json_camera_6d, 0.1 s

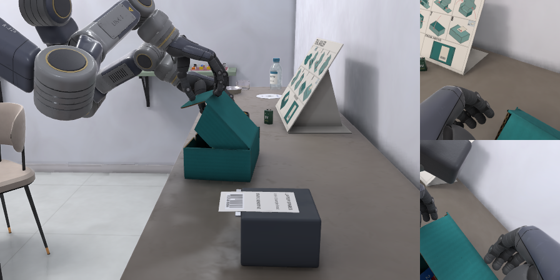R -14 -108 1031, 18 94 29, 96 -24 16, 41, tips 15 19 124, 21 75 126, 4 74 126, -13 75 122, -27 77 109. L 29 -70 1169, 44 85 -28, -75 18 -63, 63, tips 15 -7 123, 21 -85 126, 4 -85 126, -13 -85 122, -28 -87 110. Base. Camera 342, -1 -97 -26
{"right": {"position": [-0.014, -0.108, 1.031], "rotation": [-0.217, -0.251, 0.944, 0.959, -0.237, 0.157], "gripper": 0.041, "thumb": [0.015, 0.019, 0.124], "index": [0.021, 0.075, 0.126], "middle": [0.004, 0.074, 0.126], "ring": [-0.013, 0.075, 0.122], "little": [-0.027, 0.077, 0.109]}, "left": {"position": [0.029, -0.070, 1.169], "rotation": [0.490, -0.487, -0.723, -0.754, 0.180, -0.632], "gripper": 0.063, "thumb": [0.015, -0.007, 0.123], "index": [0.021, -0.085, 0.126], "middle": [0.004, -0.085, 0.126], "ring": [-0.013, -0.085, 0.122], "little": [-0.028, -0.087, 0.110]}, "base": [0.000, 0.000, 0.000]}

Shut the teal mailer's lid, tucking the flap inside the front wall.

{"right": {"position": [-0.014, -0.107, 1.032], "rotation": [-0.219, -0.251, 0.943, 0.958, -0.237, 0.160], "gripper": 0.039, "thumb": [0.017, 0.020, 0.124], "index": [0.021, 0.073, 0.125], "middle": [0.004, 0.074, 0.126], "ring": [-0.013, 0.075, 0.121], "little": [-0.027, 0.077, 0.109]}, "left": {"position": [0.029, -0.070, 1.168], "rotation": [0.494, -0.484, -0.722, -0.752, 0.179, -0.634], "gripper": 0.062, "thumb": [0.016, -0.007, 0.123], "index": [0.021, -0.085, 0.126], "middle": [0.004, -0.085, 0.125], "ring": [-0.013, -0.085, 0.122], "little": [-0.027, -0.087, 0.109]}, "base": [0.000, 0.000, 0.000]}
